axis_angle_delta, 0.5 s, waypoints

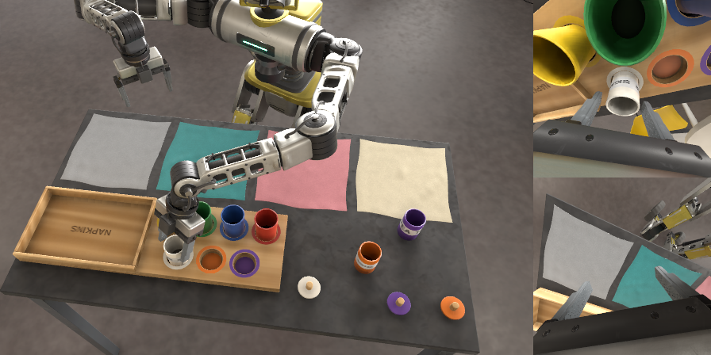R 341 -200 172, 0 0 -100, -87 50 0, 110. L 636 95 79, 36 -8 -93, 20 98 -1, 68. Base. Camera 902 507 1003, -49 -29 -82, -51 86 0

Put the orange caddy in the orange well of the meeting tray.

right position: 0.0 -0.1 0.0; rotation: -0.21 0.65 -0.73 0.4
left position: -4.4 5.9 4.3; rotation: 0.00 0.00 1.00 5.4
base: 0.0 0.0 -0.1
